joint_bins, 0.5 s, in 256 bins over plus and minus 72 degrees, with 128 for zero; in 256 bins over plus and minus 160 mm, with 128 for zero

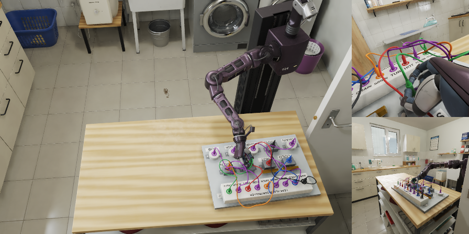R joints 39 83 -55 96 15 -25 141, 557 -451 71, 74 39 -55, 50 -86 6, 1, tips 15 28 90, 17 47 91, 6 38 53, -8 36 47, -18 35 43. Torso joints 635. Base. Camera 1162 -1000 1427, -58 18 -79, 33 94 -3

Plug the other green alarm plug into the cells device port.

128 128 128 128 128 128 128 0 128 130 126 128 126 127 128 128 128 128 128 128 128 128 128 128 128 128 128
